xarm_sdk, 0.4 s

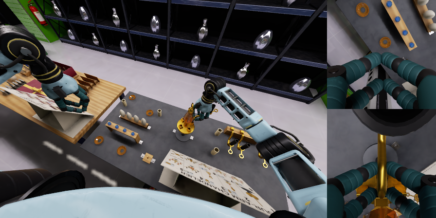R 511 -130 190, -9 10 -99, -86 -52 2, 4, tips 18 -9 130, 19 11 131, -19 13 131, -19 -13 131. L 341 372 399, 0 0 -100, 67 -74 0, 0, tips 19 6 130, 19 -7 131, -19 -4 130, -19 9 130. Base. Head 9 53. Camera 128 13 732, 60 9 -80, 15 -99 0
right.set_servo_cartesian([511.3, -130.1, 190.0, 178.6, 7.4, -59.0])
right.set_gripper_position(28)
right.move_thumb(18.3, -9.1, 130.4)
right.move_index(18.6, 10.8, 130.6)
right.move_middle(-18.6, 12.7, 130.8)
right.move_ring(-18.6, -13.2, 130.6)
left.set_servo_cartesian([341.0, 372.2, 398.7, 180.0, 0.2, 41.9])
left.set_gripper_position(0)
left.move_thumb(19.1, 6.0, 130.0)
left.move_index(18.6, -7.1, 130.7)
left.move_middle(-18.6, -4.5, 130.0)
left.move_ring(-18.6, 8.7, 130.5)
base.move(0.0, 0.0, 0.0)
head.move(8.8, 52.6)

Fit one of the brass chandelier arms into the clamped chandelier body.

right.set_servo_cartesian([510.4, -130.5, 184.6, 178.7, 7.4, -59.0])
right.set_gripper_position(0)
right.move_thumb(18.2, 9.9, 120.3)
right.move_index(17.6, -19.2, 111.6)
right.move_middle(-19.6, -17.3, 113.7)
right.move_ring(-19.6, 15.8, 113.5)
left.set_servo_cartesian([340.7, 371.7, 399.0, 180.0, 0.2, 41.9])
left.move_thumb(19.1, 4.3, 129.2)
left.move_index(18.6, -2.8, 128.5)
left.move_middle(-18.6, -0.8, 128.3)
left.move_ring(-18.6, 5.2, 129.0)
base.move(0.1, -0.1, 0.0)
